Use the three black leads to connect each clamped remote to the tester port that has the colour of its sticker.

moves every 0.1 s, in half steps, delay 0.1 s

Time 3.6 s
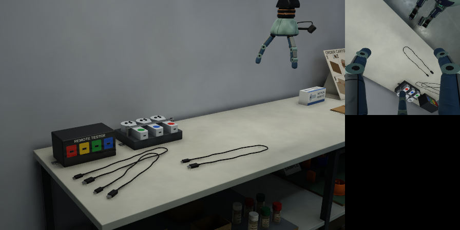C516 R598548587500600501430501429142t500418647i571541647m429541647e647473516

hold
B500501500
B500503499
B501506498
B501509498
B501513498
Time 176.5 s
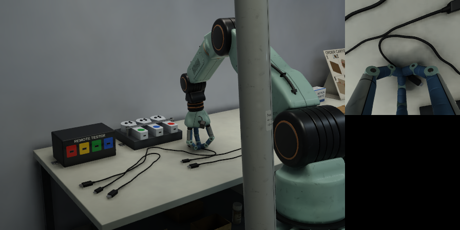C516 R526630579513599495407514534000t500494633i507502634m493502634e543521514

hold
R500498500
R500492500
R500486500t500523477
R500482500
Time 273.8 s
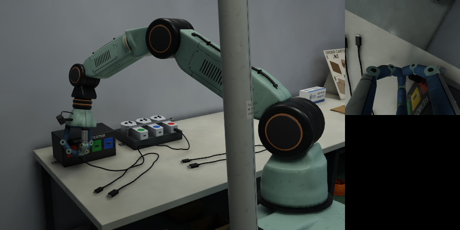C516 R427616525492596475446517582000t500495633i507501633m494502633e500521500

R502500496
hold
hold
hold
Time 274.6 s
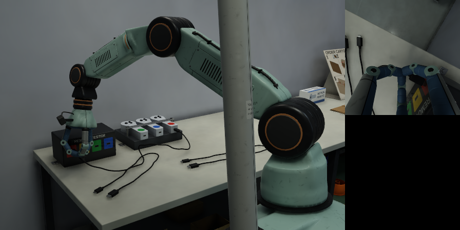C516 R428616524492596475446517582000t500495633i507501633m494502633e501520499

R502506501
R502504501
hold
hold
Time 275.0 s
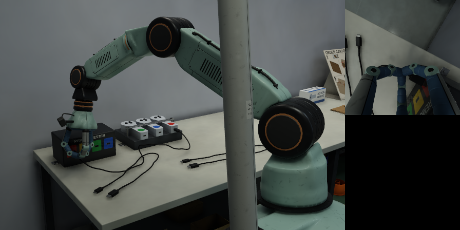C516 R428617524492596475446517582000t500495633i507501633m494502633e501520499

hold
R503500504500490500500
R506500505499480502500
R505500507499478502500
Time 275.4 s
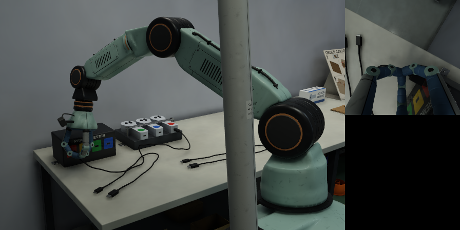C516 R428617524493596474443517581000t500495633i507501633m494502633e501521500

R505500507500480500500
R504502506501486498500
hold
R500500500
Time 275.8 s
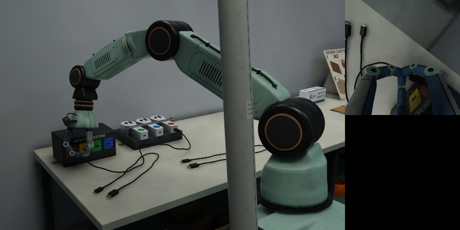C516 R430618526497596474432517572000t500495633i507502633m494502633e500523501

hold
hold
hold
hold
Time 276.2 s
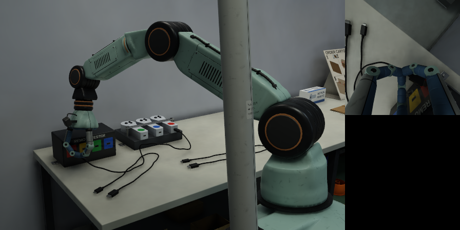C516 R430618526497596474432517571000t500495633i507502633m494502633e500523500

hold
R500506496502500501500
R499514488506500501500
R499522484512502499500
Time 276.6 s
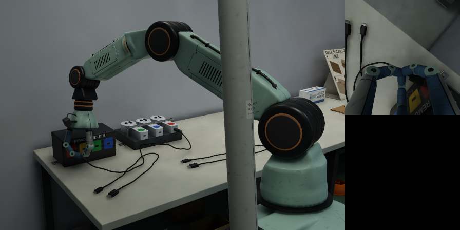C516 R430618526497597474432517572000t500495633i507502633m494502633e500523500

R497530483517502497500
R499536484519502498500
R499534488518502500500
R499528493512502499500
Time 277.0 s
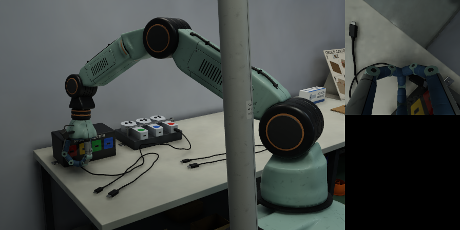C516 R429625522497599485433509574000t500495633i507502633m494502633e499521496

R501520498505500498500
R502512501497500496500
R503504504491500495500
R504502504487500498500
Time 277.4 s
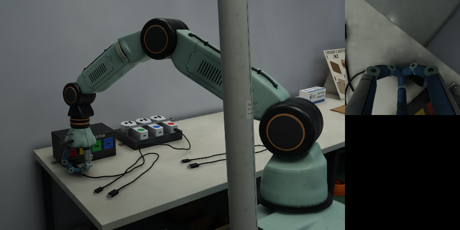C516 R429629522499599489434507575000t500495633i507502633m494502633e497522495

R506502505487500500500
R506500505490500502500
R504500504
R504500502499500502500
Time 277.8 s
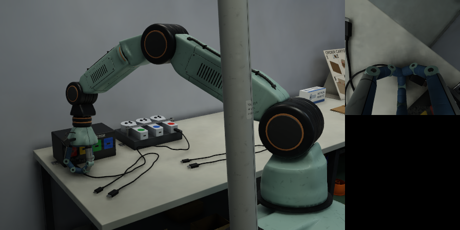C516 R431629523499598481434514574000t500495633i507502633m494502633e497525498

R502502501
hold
hold
R500500500
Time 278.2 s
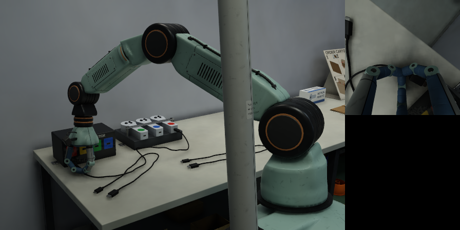C516 R431629523498598480434514574000t500495633i507502633m494502633e498524499

R500498500
R500492500
R500484500
R499476502
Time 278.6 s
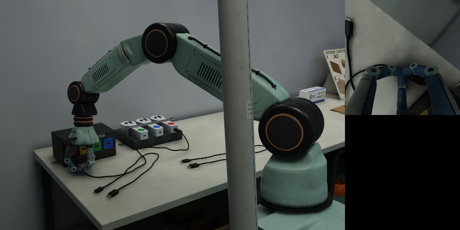C516 R431629523499598480434514574000t500495633i507502633m494502633e498524498

R498468504
R499466506
R497468510
R495474511
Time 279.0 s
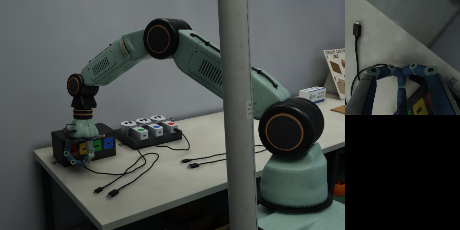C516 R431622524498598481434514574000t500495633i507502633m494502633e499521498

R495482511
hold
hold
R500500500
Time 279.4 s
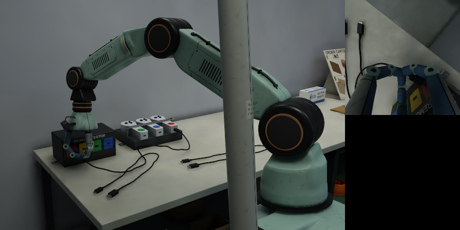C516 R430618526499598481434514574000t500495633i507502633m494502633e500521498

hold
hold
hold
R499498502
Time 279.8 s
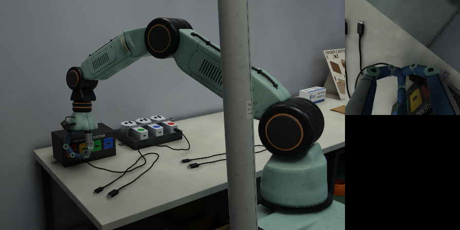C516 R430618526499598481434514574000t500495633i507502633m494502633e500521498

R498498504
R498500504
R496500503
hold
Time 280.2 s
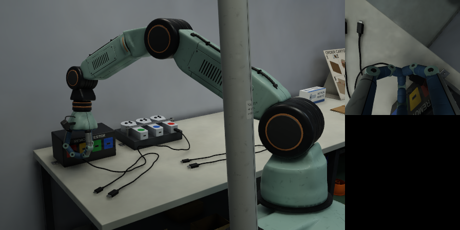C516 R430618526499598481434514574000t500495633i507502633m494502633e499521499

R499500502
R499500502
hold
hold
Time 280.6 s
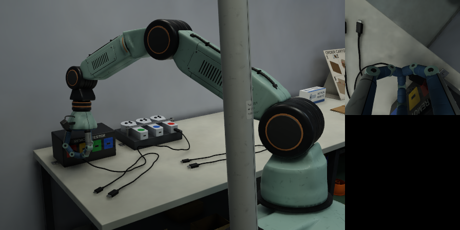C516 R429618527499598481434514574000t500495633i507501633m494502633e499522499

R499500502
R498500504
R496500503
R496498503
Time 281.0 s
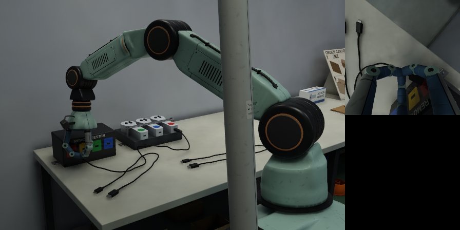C516 R429618527499598481434514574000t500495633i507501633m494502633e499522499

hold
hold
hold
R496500503500504500500
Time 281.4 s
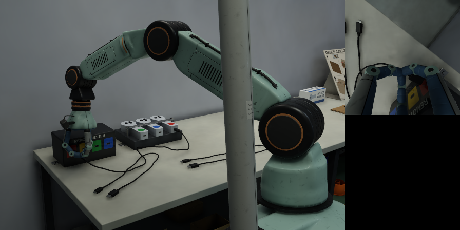C516 R429618527499598480434514574000t500494633i507501633m494502633e499523499

R493500501500508500500
R492500498499510502500
R492498498499512502500
R491498500500512500500
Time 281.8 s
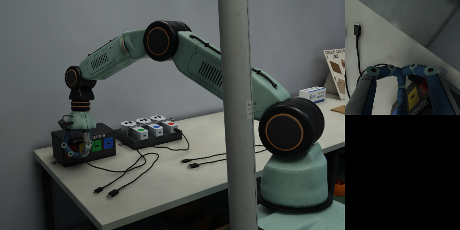C516 R428618526497598480437514577000t500494633i507501633m494502633e499523499

R490498502500510500500
R493500505500508500500
R495500506
hold
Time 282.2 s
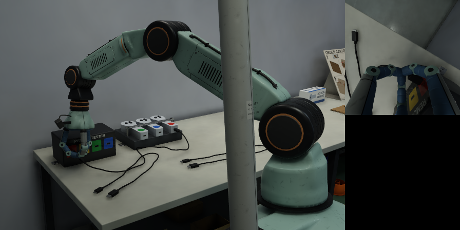C516 R427618526496598480443514581000t500494633i507501633m494501633e499523499

R496498507502500501500
hold
hold
R495500506502500501500
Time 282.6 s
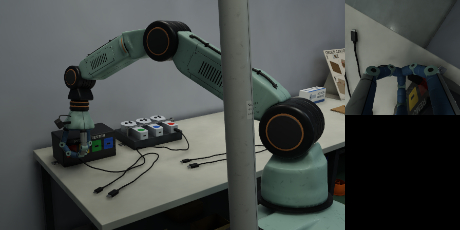C516 R427618526496598481443514581000t500494633i507501633m494501633e499523499

R494500508504498502500
R495498511503498504500
R494498512503498504500
R494500512
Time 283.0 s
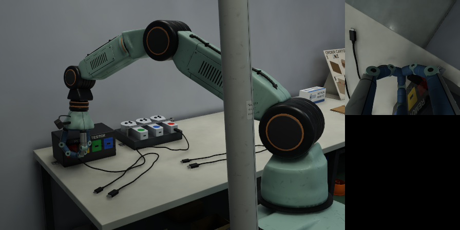C516 R426618526495598482442512581000t500494633i507501633m494501633e499522498

R494500512502500501500
hold
hold
hold
R494500512
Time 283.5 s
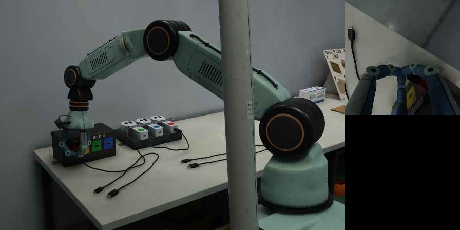C516 R426618527495598483441511580000t500494633i507500633m494501633e499522498

R493500514
R493500514
R492498516
hold
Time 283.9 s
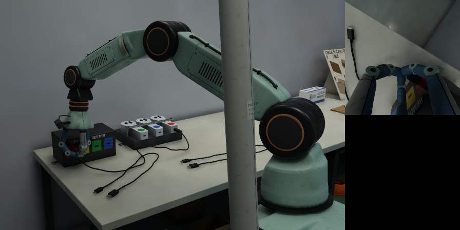C516 R426618527495598483441511580000t500494633i507500633m494501633e498523498

hold
hold
R496498507
R498498504
